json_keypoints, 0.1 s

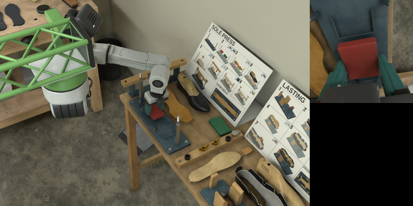R 726 144 60, 1 20 -98, -100 0 -1, 55. Base. Camera 112 -933 1302, 36 62 -70, 87 -50 0
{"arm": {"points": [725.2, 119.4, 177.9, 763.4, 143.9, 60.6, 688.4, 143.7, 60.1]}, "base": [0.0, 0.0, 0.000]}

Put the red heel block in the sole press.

{"arm": {"points": [725.2, 108.5, 166.4, 757.9, 133.4, 49.2, 693.9, 133.6, 48.8]}}
